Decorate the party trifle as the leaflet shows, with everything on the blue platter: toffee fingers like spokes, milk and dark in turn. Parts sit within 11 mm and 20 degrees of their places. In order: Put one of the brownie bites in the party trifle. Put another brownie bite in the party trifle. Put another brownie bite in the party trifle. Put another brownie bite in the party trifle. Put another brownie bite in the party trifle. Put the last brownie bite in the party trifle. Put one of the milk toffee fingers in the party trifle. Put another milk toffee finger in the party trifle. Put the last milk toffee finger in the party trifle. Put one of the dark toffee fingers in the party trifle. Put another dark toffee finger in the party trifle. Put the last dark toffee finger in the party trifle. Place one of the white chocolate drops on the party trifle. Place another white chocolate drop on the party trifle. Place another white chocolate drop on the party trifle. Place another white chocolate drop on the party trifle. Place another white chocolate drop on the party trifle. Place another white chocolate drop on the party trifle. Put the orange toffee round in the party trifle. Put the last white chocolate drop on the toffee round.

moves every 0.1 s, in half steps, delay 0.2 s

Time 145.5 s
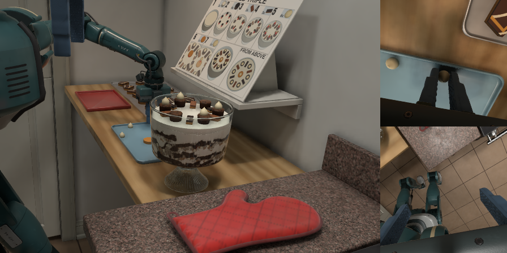C521 R457526396500600500510500401110e421507339 L474616571501600500590500544017e403541592

L514430454499508502500
L520424443499508502500e533468487
L526422433500512500500e541458482
L528424427500514500500e550462477
L530428424500514500500e554462472
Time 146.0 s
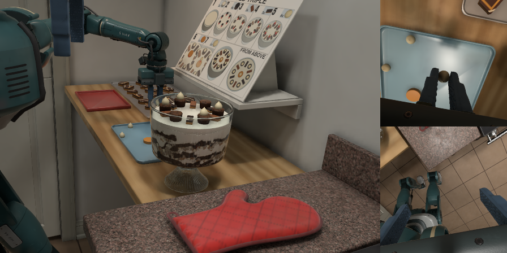C521 R457526396500600500510500400110e421507339 L478597560500600500592500538017e409534589

L535430421500514500500
L538432418500516500500
L537440418499518502500
L540442415500518500500
L542446414500518500500
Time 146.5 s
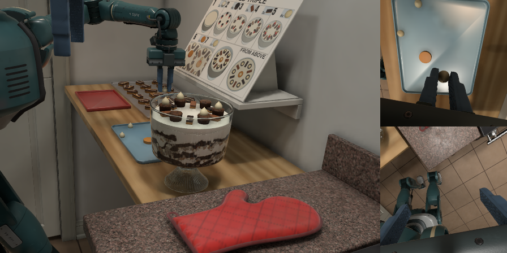C521 R457526396500600500510500401110e421507339 L487578539500600500597500525017e425523580

L543450412498518499500e560464433
L545454408498518499500e556466428
L547458409500516500500e557472419
L547466409500516500500
L547474409500516500500
